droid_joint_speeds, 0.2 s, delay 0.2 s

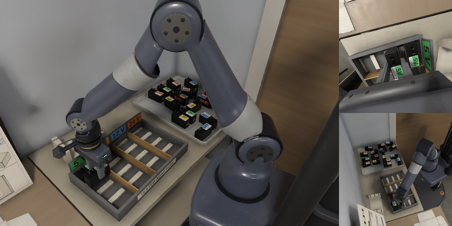R joints -24 41 91 0 48 -57, 467 181 74, 0 -1 -100, 99 -16 0, 31. Torso joints 499. Base. Camera 52 535 705, 35 -71 -62, -89 -46 3

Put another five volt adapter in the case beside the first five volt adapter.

[0.00, 0.09, 0.01, 0.00, -0.10, 0.00, 0.80, 0.000, 0.000, 0.000, 0.00]
